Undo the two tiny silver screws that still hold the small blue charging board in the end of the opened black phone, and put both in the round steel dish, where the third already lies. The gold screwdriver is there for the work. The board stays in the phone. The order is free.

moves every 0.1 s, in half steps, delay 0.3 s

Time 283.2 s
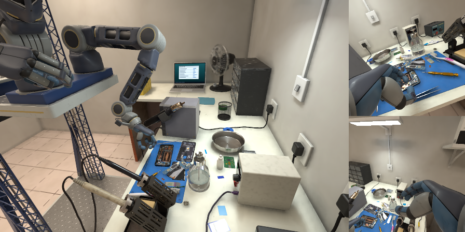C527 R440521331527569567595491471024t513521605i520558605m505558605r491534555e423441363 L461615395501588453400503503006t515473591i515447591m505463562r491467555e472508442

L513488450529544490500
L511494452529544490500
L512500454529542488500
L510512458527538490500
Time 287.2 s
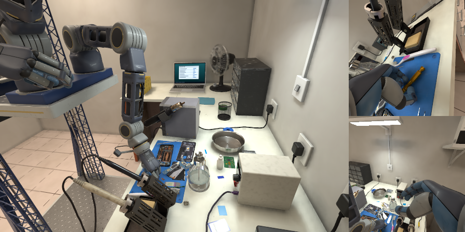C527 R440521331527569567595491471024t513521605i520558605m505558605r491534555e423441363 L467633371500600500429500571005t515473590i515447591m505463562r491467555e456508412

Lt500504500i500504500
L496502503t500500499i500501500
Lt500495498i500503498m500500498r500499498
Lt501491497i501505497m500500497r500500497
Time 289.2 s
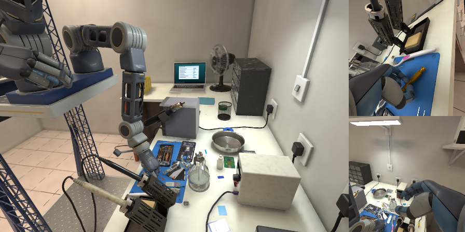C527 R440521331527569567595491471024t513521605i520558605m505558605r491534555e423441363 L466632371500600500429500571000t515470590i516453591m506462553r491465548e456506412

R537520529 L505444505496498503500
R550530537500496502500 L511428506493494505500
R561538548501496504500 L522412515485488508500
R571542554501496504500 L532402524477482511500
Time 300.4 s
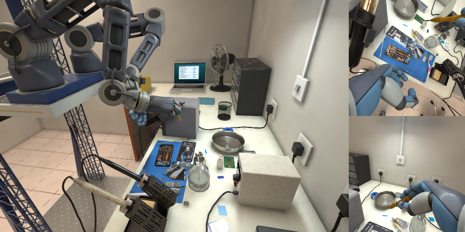C527 R492566384535571562593484466003t513533603i520549604m505548605r491532549e454466396 L452584395485539409461413469013t514479591i514442591m506464562r491466555e473492488

L477576491496480529500
L488560498497484521500
L494544501498490514500
L498522500
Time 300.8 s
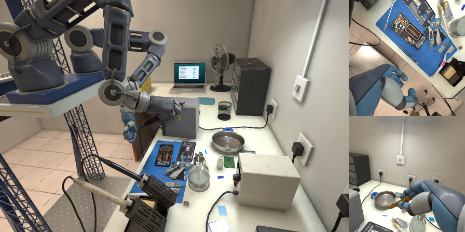C527 R492566384535571562593484466003t513533603i520549604m505548605r491532549e454466396 L443603391493532406496405468013t514479591i514442591m506464562r491466555e473521488

L498506500
hold
L498498500
hold
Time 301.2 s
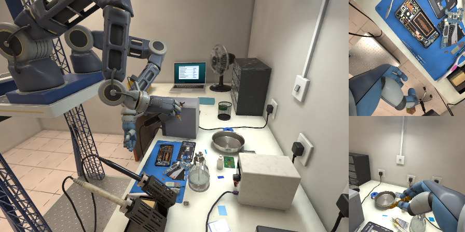C527 R492566384535571562593484466003t513533603i520549604m505548605r491532549e454466396 L443609391496531405504405469013t514479591i514442591m506464562r491466555e471527489

hold
R498504502494502503500 L498504500
R499510504485504506500 L498510500
R499518506475504512500 L498516500
R497526508470506516500 L498520500
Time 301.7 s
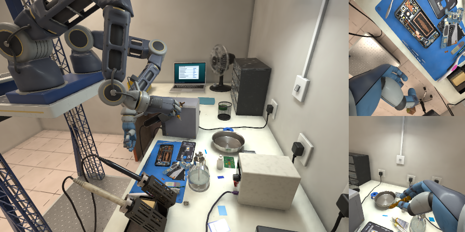C527 R492567384535572560593484466003t513533603i520549604m505548605r491532549e454466397 L443610391495531405504405469013t514479591i514442591m506464562r491466555e471527489

R495536511464506519500e499504577 L498524500
R494544511458506520500 L498526500
R492556511456508520500 L500528502
R486566512458508520500 L500528500
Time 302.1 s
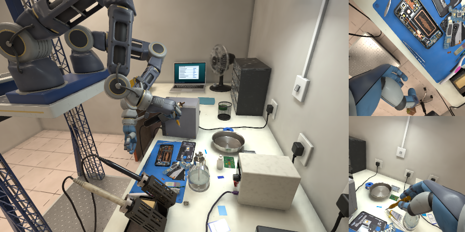C527 R492573386528587542593487465003t513533603i520549604m505548605r491532549e454465409 L443614391495531405504405469013t514479591i514442591m506464562r491466555e470531489

R479570511466506517500e503564589 L498528500
R475568508474504514500e503572576 L498524500
R474562504481504509500e502568556 L498522500
R476554503487502506500 L498518500
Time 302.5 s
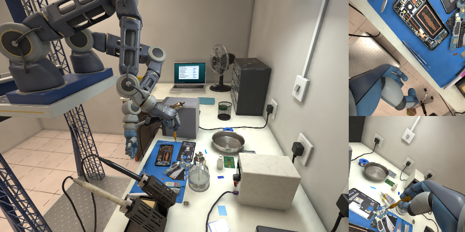C527 R490585387517597516593490464003t513533603i520549604m505548605r491532549e454471423 L443620391495531405504405469013t514479591i514442591m506464562r491466555e469534488

R478546503492502503500 L498516500
R482536501496500501500 L498512500
R486526500498500500500 L498510500
R488518500 L500506500
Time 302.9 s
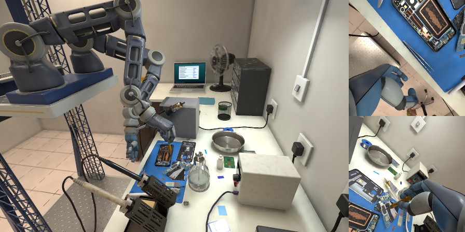C527 R485599387510599503593492463003t513533603i520549604m505548605r491532549e454486436 L443625391495531405504405469013t514479591i514442591m506464562r491466555e467538488

R492508501
hold
hold
Re497506508
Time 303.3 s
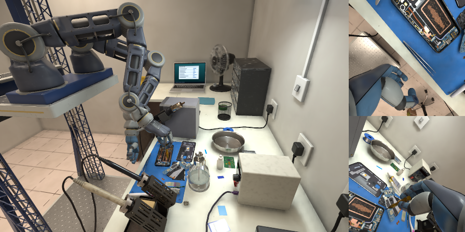C527 R482604387510599502592491463003t513533603i520549604m505548605r491532549e455493438 L443627391495531405504405469013t514479591i514442591m506464562r491466555e467540488

Re491520523
Re487528534
R498500500500508500500e486520532
R498500502500524500500e486502528
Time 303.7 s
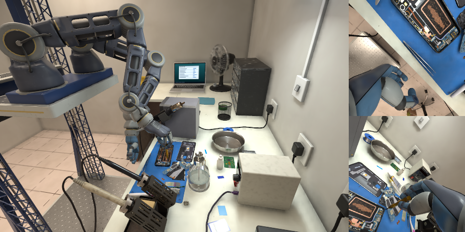C527 R482604387510599502592491463003t513533603i520549604m505548605r491532549e455493438 L443627391495531405504405469013t514479591i514442591m506464562r491466555e467540488

R501500504498544500500
R503500504498566500500
R500500502498580500500
R501500504498586500500
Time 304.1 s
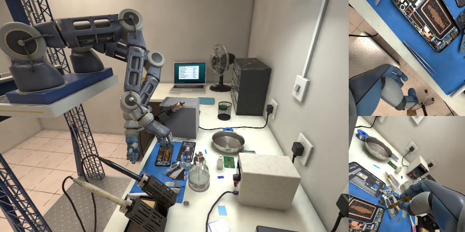C527 R482605388510599500585491447003t513533603i520549604m505548605r491532549e450496447 L443627391495531405504405469013t514479591i514442591m506464562r491466555e467540488

R501500504500590502500
R501502506500590502500e456562561 Le500500500
R501502508500590502500e478558529
R502500502498584500500e502548498
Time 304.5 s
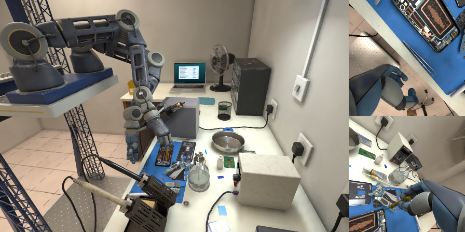C527 R483605388507600494537491407002t513533603i520549604m505548605r491532549e443498459 L443627391495531405504405469013t514479591i514442591m506464562r491466555e467540488

R502498498498576500500
R500498498500562502500
R500498498500546502500
R498500498500526502500
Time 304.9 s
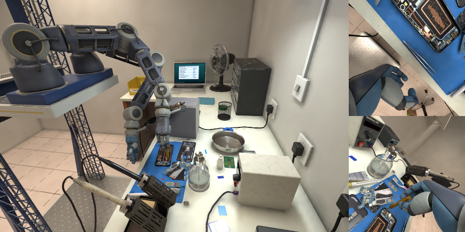C527 R483606389503600491482492402002t513533603i520549604m505548605r491532549e440507462 L443627391495531405504405469013t514479591i514442591m506464562r491466555e467540488

hold
R498500500
hold
hold
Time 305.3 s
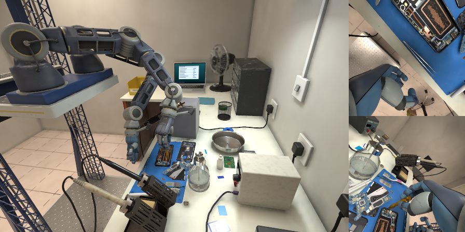C527 R483606389499600491455491411002t513533603i520549604m505548605r491532549e444511457 L443627391495531405504405469013t514479591i514442591m506464562r491466555e467540488

R498500498
R499502496
R499502496
hold
hold
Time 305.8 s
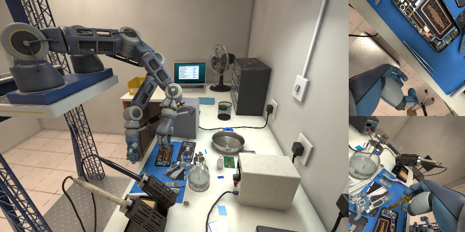C527 R483607388499600491455491411002t513533603i520549604m505548605r491532549e444511457 L443627391495531405504405469013t514479591i514442591m506464562r491466555e467540488

hold
R498500500
hold
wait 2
R498498498
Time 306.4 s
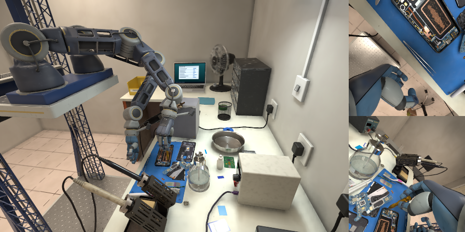C527 R484607388499600491455491411002t513533603i520549604m505548605r491532549e444512457 L443627391495531405504405469013t514479591i514442591m506464562r491466555e467540488

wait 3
R498500500
R498502500
hold
hold
R496500501500490498500
R496500501500480498500
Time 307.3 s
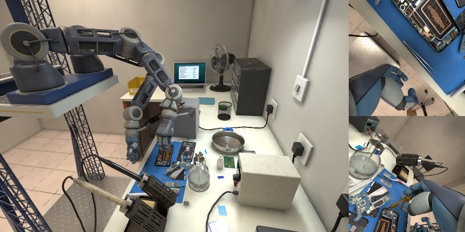C527 R484607388499600491455491411002t513533603i520549604m505548605r491532549e444512457 L443627391495531405504405469013t514479591i514442591m506464562r491466555e467540488

R496500501500470500500
R498500500500460500500
R496500503500450500500
R496500503500442500500
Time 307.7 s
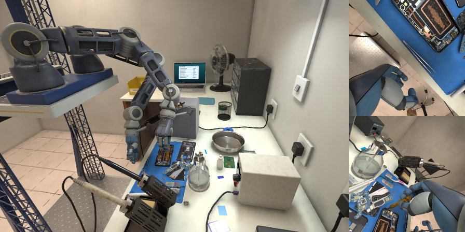C527 R483607388500600491468491406002t513533603i520549604m505547605r491532549e443511459 L443627391495531405504405469013t514479591i514442591m506464562r491466555e467540488

R496500501500434500500
R496500501500428498500
R494500501500422498500
R496500499500416500500
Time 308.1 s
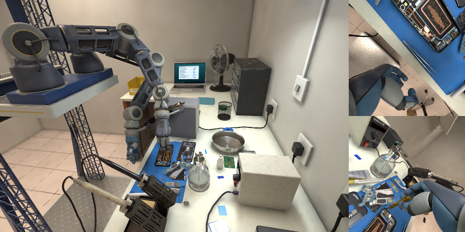C527 R483607388504600492509491401002t513533603i520549604m505547604r491532549e440506462 L443627391495531405504405469013t514479591i514442591m506464562r491466555e467540488

R496500499500414500500e530488459
R496500501500414500500
R494500503502424500500
R494500501502436500500
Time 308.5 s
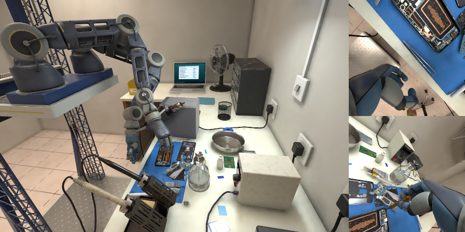C527 R483607388508600495565491424002t513533603i520549605m505547604r491532549e445500456 L443627391495531405504405469013t514479591i514442591m506464562r491466555e467540488

R496500499502452500500e517526475
R495500497500466500500
R498500498500482500500
hold
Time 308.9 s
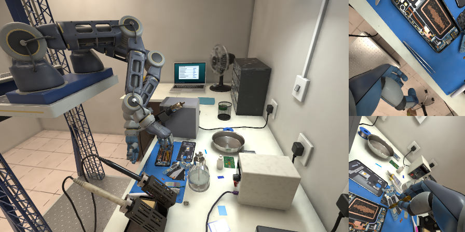C527 R482607389509600500593491463002t514533603i520549605m505547604r491532549e449503450 L443627391495531405504405469013t514479591i514442591m506464562r491466555e467540488

hold
R500500498500486498500
R500500498500470498500
R499500496500454500500
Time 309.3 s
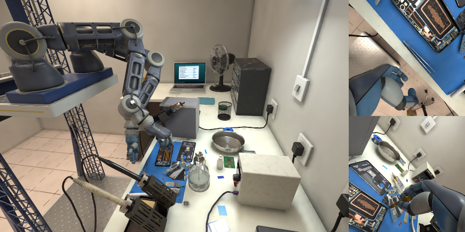C527 R482607389509600500595492471002t514533603i520549605m505547604r491532549e450505449 L443627391495531405504405469013t514479591i514442591m506464562r491466555e467540488

R499500496500442500500e515540465
R497500494500430500500
R497500496500422500500e514552458
R499500496502418500500e510558458 L498498500
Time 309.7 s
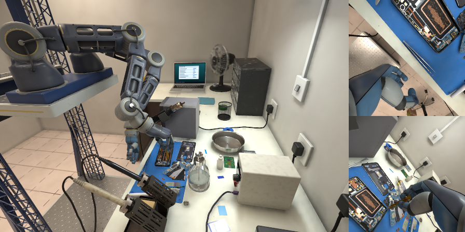C527 R482607388509600503600491503002t514533603i520549605m505547604r491532549e453510444 L443627391495531405504405469013t514479591i514442591m506464562r491466555e467540488

R499500496502418500500
R499500496500420500500e513530450
R499500496500420500500e521498438
R501500496500418500500e523482434
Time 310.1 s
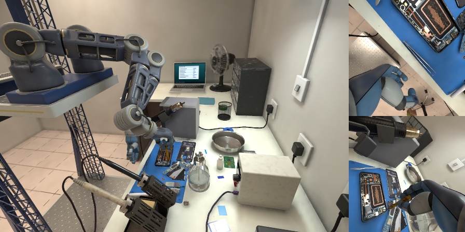C527 R482607388506600508580491559002t514533603i520549605m505547604r491532549e455521435 L443627391495531405504405469013t514479591i514442591m506464562r491466555e467540488

R501500496500418500500e519478439
R501500496500418500500e512490454
R502500498500418500500e509494462
R502500500500420500500e506494471
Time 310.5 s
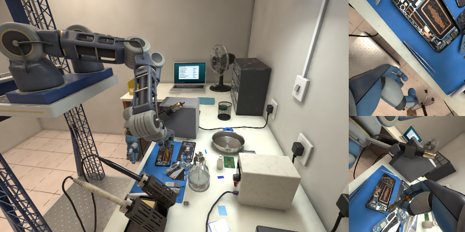C527 R482607387501600510539491592002t514533603i520549605m505547604r491532549e458520425 L443627391495531405504405469013t514479591i514442591m506464562r491466555e467540488

R502498500500420500500
R502498500498418500500e501506492
R502500500498418500500
R502500500500420498500
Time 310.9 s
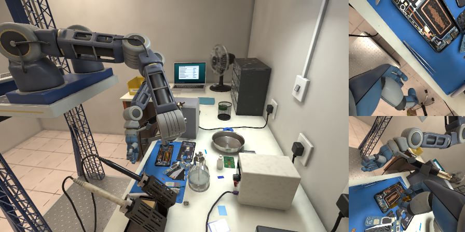C527 R482607387495600508472491596002t515533603i520550605m504546604r491532549e460519416 L443627391495531405504405469013t514479591i514442591m506464562r491466555e467540488

R500500502500420500500
R500500502500420500500
R500500502498420500500
R500498502498420498500
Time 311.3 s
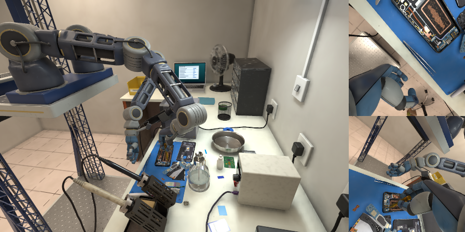C527 R483607387492600504427491568002t515533603i520550605m504546604r491532549e460520417 L443627391495531405504405469013t514479591i514442591m506464562r491466555e467540488

R499500504500420500500
R499500504500430500500e475518562
R500498502500440500500
R498498500498454498500
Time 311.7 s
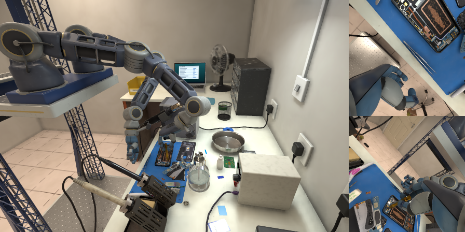C527 R483607387491600498401491514002t515533603i520550605m504547604r491532549e457524427 L443627391495531405504405469013t514479591i514442591m506464562r491466555e467540488

R498500502498468498500
R498500502500484500500
hold
hold
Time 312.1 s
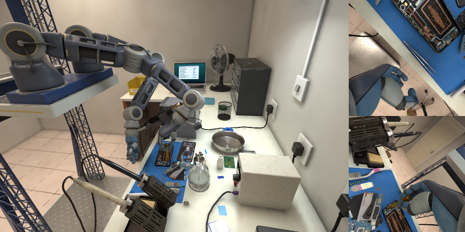C527 R484607387493600495404491473002t515533603i520550605m504547604r491532549e452526439 L443627391495531405504405469013t514479591i514442591m506464562r491466555e467540488

hold
Re507482493
Re514462486
Re521454477
Re519456475
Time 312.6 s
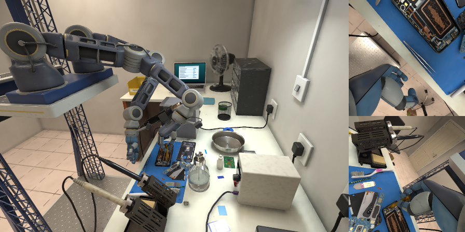C527 R484608387492600495405491469002t515533603i520550605m504547604r491532549e452525441 L443627391495531405504405469013t514479591i514442591m506464562r491466555e467540488

Re516458473
Re516460469
R498498498e516464467
R498496500e509474478
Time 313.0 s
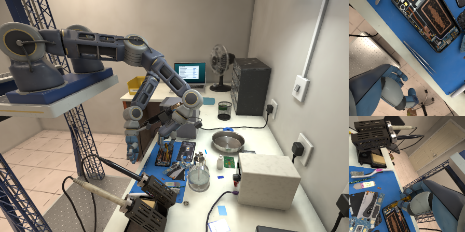C527 R484608387492600495405491469002t515533603i520550605m504547604r491532549e456515436 L443627391495531405504405469013t514479591i514442591m506464562r491466555e467540488

R498494500e503486492
R498492500e503492493
R498492498498504500500
R498494500500520500500
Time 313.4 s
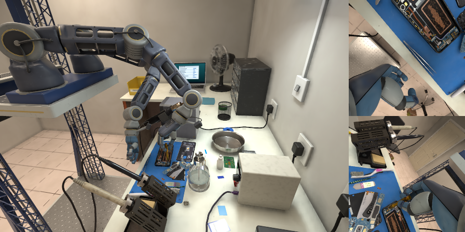C527 R484607388493600495405491469002t514534603i520550605m504547604r491532549e458510431 L443627391495531405504405469013t514479591i514442591m506464562r491466555e467540488

R498498498500540500500
R497498496500562500500
R498498498500582500500
R497498496500598500500
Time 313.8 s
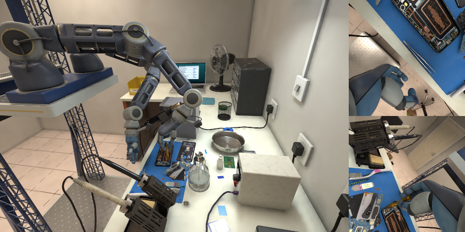C527 R484606387492600495404491475002t514534603i520549605m504547604r491532549e458509429 L443627391495531405504405469013t514479591i514442591m506464562r491466555e467540488

R495498497500606500500
R495496497500610500500
R495496497500610500500
R496496499502610500500
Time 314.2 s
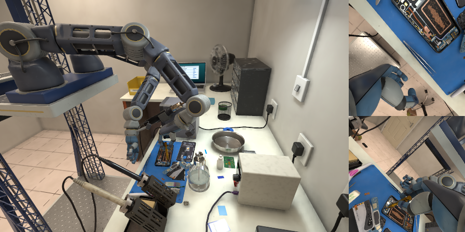C527 R483606387490600499406491532002t514534603i520549605m504547604r491532549e462510415 L443627391495531405504405469013t514479591i514442591m506464562r491466555e467540488

R496498499502610500500
R494498499500608500500
R494498501500608500500
R496498503500610500500e493454481
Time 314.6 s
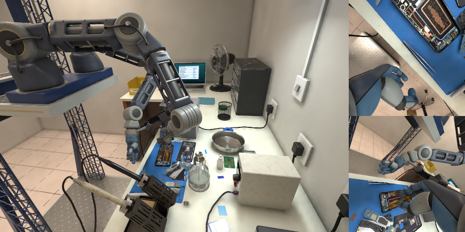C527 R483606387493599508470491595002t514534603i520549605m504547604r491532549e463500399 L443627391495531405504405469013t514479591i514442591m506464562r491466555e467540488

R496498503500610500500
R496496503500608498500e494464499
R496496503500608498500
R496498503500606500500e498480529
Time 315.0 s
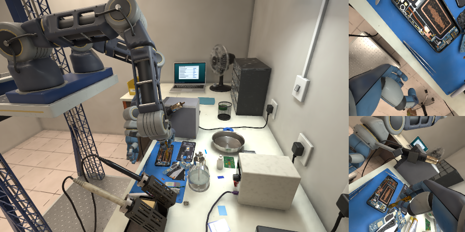C527 R482606387500599510541491591002t514534603i520549605m504547604r491532549e462492395 L443627391495531405504405469013t514479591i514442591m506464562r491466555e467540488

R496498501500602500500
R498498502500600500500e499494563
R500498502498600500500
R503498504498596498500
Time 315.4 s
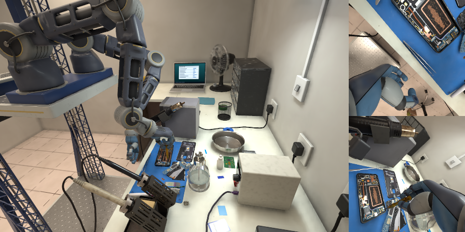C527 R482606387508599507597491523002t514534603i520549605m504547604r491532549e460485400 L443627391495531405504405469013t514479591i514442591m506464562r491466555e467540488

R502498502498592498500
R502498502498584498500
R503496504500572498500
R505496503500560500500
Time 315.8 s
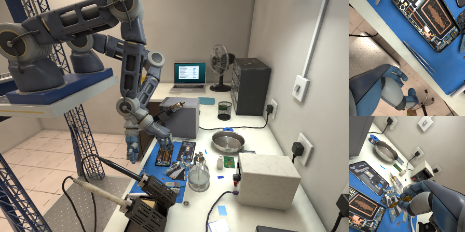C527 R482606388510600500588491453002t514534603i520549605m504547604r491532549e459483415 L443627391495531405504405469013t514479591i514442591m506464562r491466555e467540488

R504496501498556500500
R502498502498554498500e486512557
R503498504500552498500e498506512
R502500502500552498500e512498460
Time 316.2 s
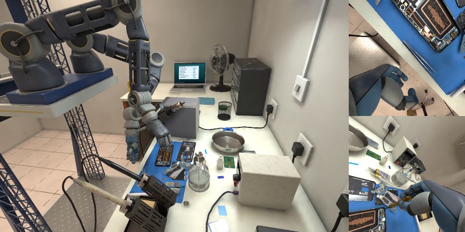C527 R482606388509600496557492418002t514534603i520549605m504547604r491532549e457483426 L443627391495531405504405469013t514479591i514442591m506464562r491466555e467540488

R500500500500554500500e520496426
R498498498500556502500e520502416
R500496498500564500500
R500496500500570500500
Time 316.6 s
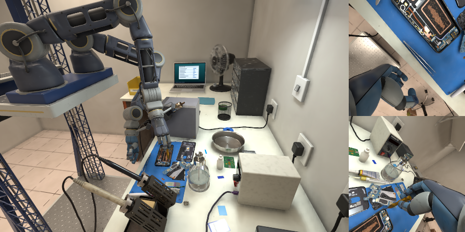C527 R483606388507599492516491402002t514534603i520549605m504547604r491532549e457483424 L443627391495531405504405469013t514479591i514442591m506464562r491466555e467540488

R498498500500560500500
R498498500500544500500
R498500500500524500500
hold
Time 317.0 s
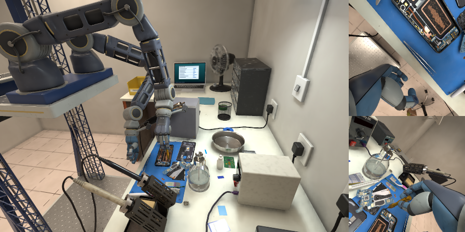C527 R483606388503599490474491404002t514534603i520549605m504547604r491532549e460485413 L443627391495531405504405469013t514479591i514442591m506464562r491466555e467540488

R498500498
hold
hold
hold
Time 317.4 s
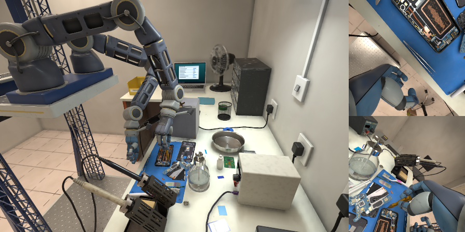C527 R483606388500599490455491411002t514534603i520549605m504547604r491532549e461488409 L443627391495531405504405469013t514479591i514442591m506464562r491466555e467540488

R500500500
hold
R498498500
hold
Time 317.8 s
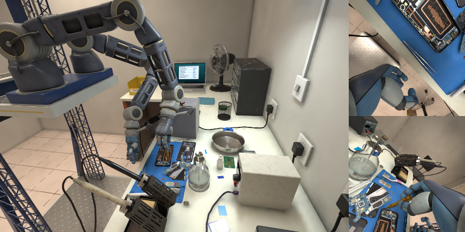C527 R483606388500599490455491411002t514534603i520549605m504547604r491532549e461488409 L443627391495531405504405469013t514479591i514442591m506464562r491466555e467540488

hold
R498498500500500502500
R498498502501500504500
R498500502499500504500
R498502502499500504500
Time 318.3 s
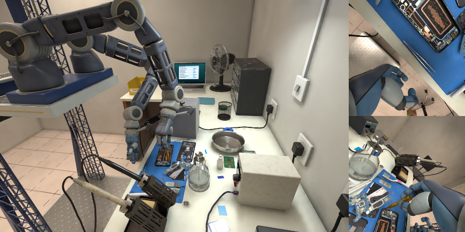C527 R483606388500599490455491411002t514534603i520549605m504547604r491532549e461488409 L443627391495531405504405469013t514479591i514442591m506464562r491466555e467540488

hold
R496500501
R498500500
R498500500
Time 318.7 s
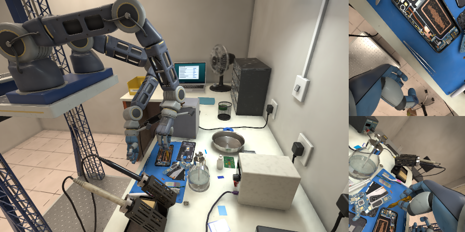C527 R483607389497599489455489411002t514534603i520549605m504547604r491532549e461489409 L443627391495531405504405469013t514479591i514442591m506464562r491466555e467540488

R498500500
hold
hold
hold
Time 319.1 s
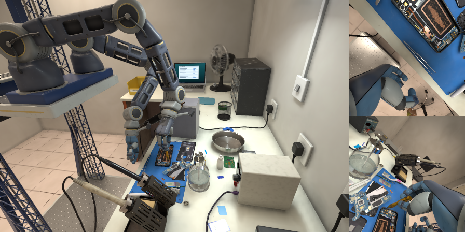C527 R483607389497599489455489411002t514534603i520549605m504547604r491532549e461490409 L443627391495531405504405469013t514479591i514442591m506464562r491466555e467540488

hold
R498500500
hold
R498500500
R498502500
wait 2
R498500500
R498498500
hold
R498498500
hold
R498500500
hold
R498502500500498500500
R498502500500490500500
R496502501500480500500
